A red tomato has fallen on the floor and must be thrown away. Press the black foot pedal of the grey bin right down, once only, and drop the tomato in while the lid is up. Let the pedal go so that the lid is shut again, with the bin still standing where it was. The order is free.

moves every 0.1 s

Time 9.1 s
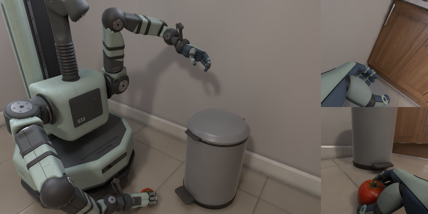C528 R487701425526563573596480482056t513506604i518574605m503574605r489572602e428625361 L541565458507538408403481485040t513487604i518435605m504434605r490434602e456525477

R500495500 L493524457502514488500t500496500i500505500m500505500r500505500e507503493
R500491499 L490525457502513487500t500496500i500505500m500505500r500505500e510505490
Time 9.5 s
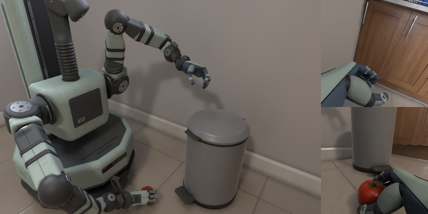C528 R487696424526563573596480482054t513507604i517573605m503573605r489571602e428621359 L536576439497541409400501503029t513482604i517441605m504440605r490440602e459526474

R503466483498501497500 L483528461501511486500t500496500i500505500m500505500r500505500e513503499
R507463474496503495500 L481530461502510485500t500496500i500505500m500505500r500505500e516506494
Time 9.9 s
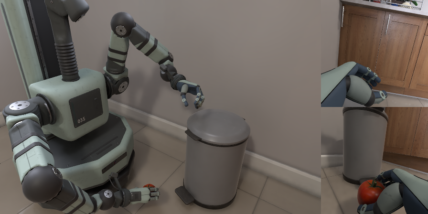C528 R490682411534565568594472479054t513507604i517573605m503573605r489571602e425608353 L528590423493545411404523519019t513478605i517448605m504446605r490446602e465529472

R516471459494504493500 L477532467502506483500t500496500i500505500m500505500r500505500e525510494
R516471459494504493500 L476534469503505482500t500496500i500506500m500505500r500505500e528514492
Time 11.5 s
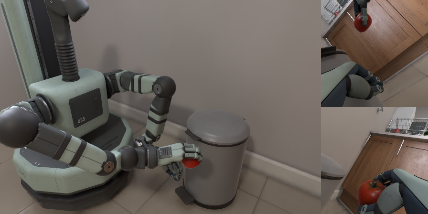C528 R525616388573560531567430477054t512507604i517573605m503573605r489571602e421567355 L518663411550574455430565529000t512466604i518458605m503459605r490458602e505584452

R519459524494504493500t502519498 L504546520510495495500
R517463523494504494500 L503542520509495496500
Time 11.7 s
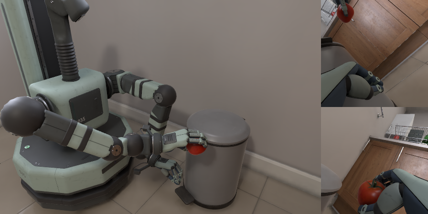C528 R530606394578557525562425479054t512507604i517573605m503573605r489571602e423563359 L519675417555575464431565531000t512466604i518458605m504459605r490458602e505593452

R513472517496503495500 L501533516507496497500
R508480512497502496500 L500524513505498497500
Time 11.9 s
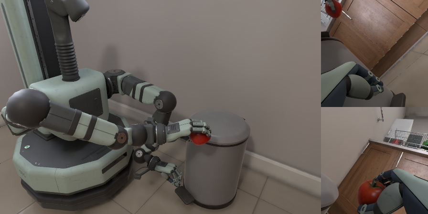C528 R533600397580555522559422480054t513507604i517573605m503573605r489571602e425560363 L519682420558576469432565533000t512466604i518458605m504459605r490458602e506600452

R504489506 L500512507
R501495503 L500503502501500500500
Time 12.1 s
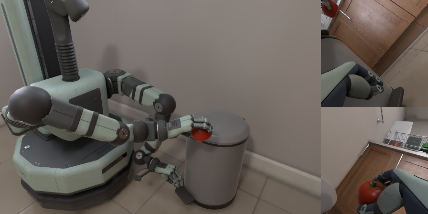C528 R533599398581555521558421480054t513507604i517573605m503573605r489571602e426558364 L519684421559575470433566534000t512466604i518458605m504459605r490458602e505603452

hold
hold
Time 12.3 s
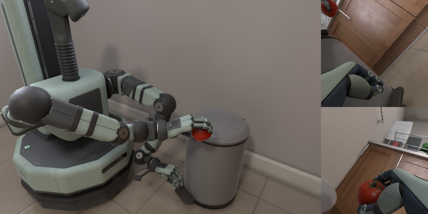C528 R533599398581555521558421480054t513507604i517573605m503573605r489571602e426558364 L519684421558576471432565534000t512466604i518458605m504459605r490458602e505603453

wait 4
Rt500519498m500495500r501497499
hold
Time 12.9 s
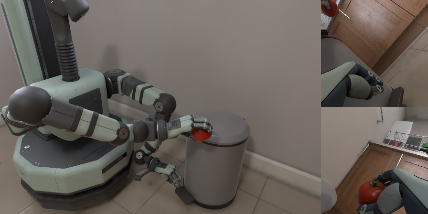C528 R533599398581555521558421480054t513507604i517573605m503573605r489571602e426558364 L519684421558576471432565534000t512466604i518458605m504459605r490458602e506603453

hold
L506510502
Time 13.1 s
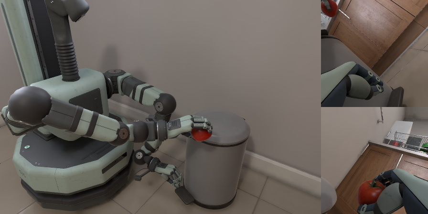C528 R533599398581555521558421480054t513507604i517573606m503573605r490571602e426558364 L519684421558576471432565534000t512466604i518458605m503459605r490458602e506603453

L512521504
L514525505
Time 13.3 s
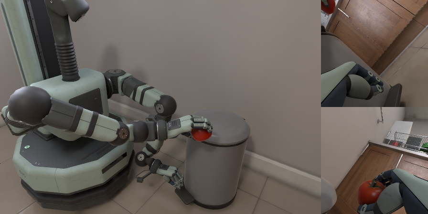C528 R533599398581555521558421480054t513507604i517573606m503573605r490571602e426558364 L521687422558576471432565534000t512466604i518458605m503459605r490458602e506607454

L511522504
L506519502i500502499
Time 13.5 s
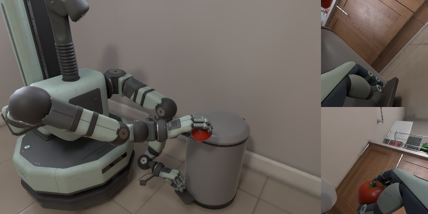C528 R533599398581555521558421480054t513507604i517573606m503573605r490571602e426558364 L524694423558576471432565534000t512466604i518458605m504459605r490458602e507611456

R500499502499500500500 L501517500
R504499511496498499500 L500515500
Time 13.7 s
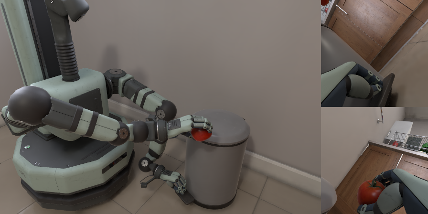C528 R533599398581555521558421480054t513507604i517573606m503573605r490571602e426558364 L525696423558576470432565534000t512463604i518457606m503459605r490458602e507614457

R509499523492495498500 L499517501t502490495i498511496m500505498
R514501534489492497500 L499519501t501493497i498514495r500504500
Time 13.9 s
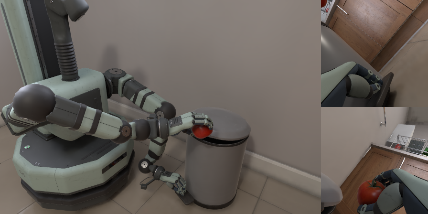C528 R535598403581555521558419487054t513507604i517573606m503573605r490571602e429558367 L525698423559575470433566533000t512460602i519455606m503457605r490458602e506617458

R518501541486491496500 L499521501t501499500i498511496m500505499
R519500545485490496500 L500521501m501504499
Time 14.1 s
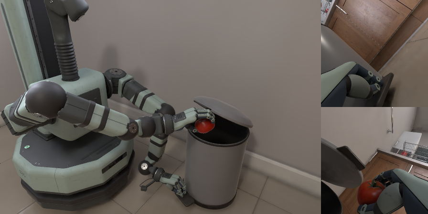C528 R539599411581555521556417499054t513507604i517573606m503573605r490571602e434558372 L525701423560575471433567533000t512460602i519459605m503457605r489459603e506619458

R519499546484489496500 L500519502i498507497m501504499r500502499
R518499545484490496500e520505528 L499515502
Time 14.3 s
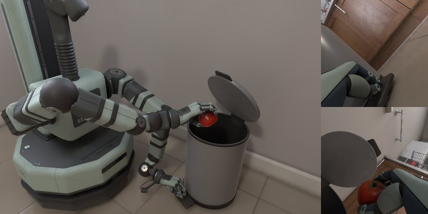C528 R543599421581555521553416513054t513507604i517573606m503573605r490571602e438559379 L525703423559575471433566534000t511461603i518459605m503458605r489459603e505621459

R518499544485490495500t499519498
R515499536488492496500
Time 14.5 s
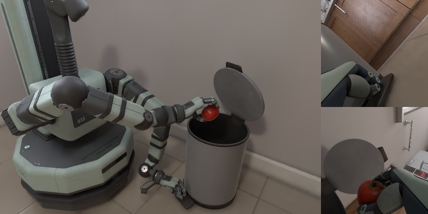C528 R547599431582554521549417526054t513507604i517573606m503573605r490571602e443560385 L525704423560575471433566534000t511461603i519460605m503457605r489459603e505622459

R511499526491494497500
R505499514
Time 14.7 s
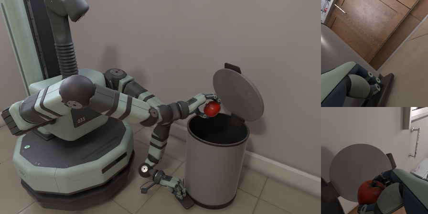C528 R549598437582554520546418534054t512507604i517573606m503573605r490571602e445561389 L525704423560575471433566534000t511461603i519460605m503457605r489459603e505622459

R501500505498499500500
R500499500
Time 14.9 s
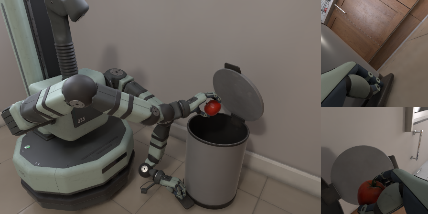C528 R550599438582554520545418536054t512507604i517573606m503573605r490571602e445561390 L525704423560575471433566534000t511461603i519460605m503457605r489459603e505622459

hold
Rt500514499i500492500m501496500r500497500
Rt500505500i500497500m500499500r500499500
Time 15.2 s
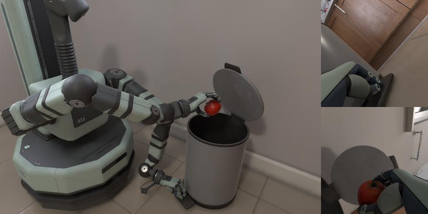C528 R550599438582554520545418536054t512507604i517573606m503573605r490571602e445561390 L525704423560575471433566534000t511461603i519460605m503457605r489459603e505622459

R500499500t500499500i500501500m500501500r500501500
R500498500
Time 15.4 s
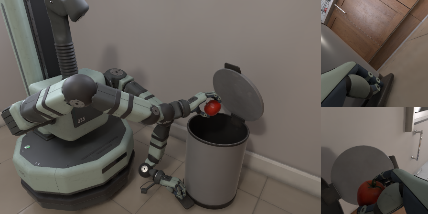C528 R550598438582554520545418536057t513504604i517574605m503574605r490571602e445561390 L525704423560575471433566534000t511461603i519460605m503457605r489459603e505622459

Ri500501500m500501500r500501500
Rt500501500i500501500m500501500r500502500
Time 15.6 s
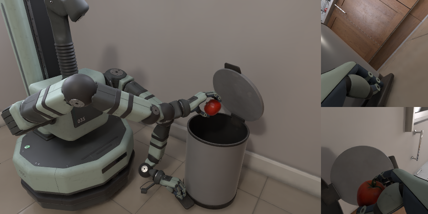C528 R550598438582554520545418536059t513503604i517575605m503575605r490572602e445561390 L525704423560575471433566534000t511461603i519460605m503457605r489459603e505622459

R500498499t500499500i500503500m500503500r500503500
Rt500494500i500508500m500506500r500508500
